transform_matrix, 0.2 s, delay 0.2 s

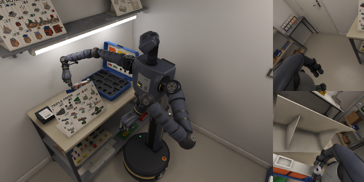R 422 -642 210, 1 2 -100, 44 90 2, 17, tips 15 31 123, 23 64 125, 6 64 125, -10 43 56, -22 42 51. L 438 202 389, -1 0 -100, -94 34 1, 21, tips 15 -29 125, 24 -65 125, 7 -65 125, -10 -41 66, -21 -39 60. Base. Camera 838 694 1192, -53 -56 -64, -74 67 2
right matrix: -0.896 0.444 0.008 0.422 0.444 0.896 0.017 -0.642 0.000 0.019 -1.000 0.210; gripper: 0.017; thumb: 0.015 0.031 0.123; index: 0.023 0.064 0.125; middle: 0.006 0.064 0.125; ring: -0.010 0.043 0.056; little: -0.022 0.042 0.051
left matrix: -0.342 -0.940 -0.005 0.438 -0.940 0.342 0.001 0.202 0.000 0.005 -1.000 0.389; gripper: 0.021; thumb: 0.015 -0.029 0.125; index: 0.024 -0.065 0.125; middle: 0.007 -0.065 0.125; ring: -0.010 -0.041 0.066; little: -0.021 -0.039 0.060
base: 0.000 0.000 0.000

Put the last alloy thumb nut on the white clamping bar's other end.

right matrix: -0.739 0.674 0.012 0.421 0.674 0.739 0.014 -0.642 0.000 0.018 -1.000 0.209; gripper: 0.002; thumb: 0.016 0.047 0.118; index: 0.022 0.056 0.122; middle: 0.005 0.056 0.122; ring: -0.011 0.042 0.056
left matrix: -0.342 -0.940 -0.005 0.437 -0.940 0.342 0.002 0.202 0.000 0.005 -1.000 0.389; gripper: 0.022; thumb: 0.015 -0.028 0.125; index: 0.024 -0.066 0.126; little: -0.022 -0.039 0.059
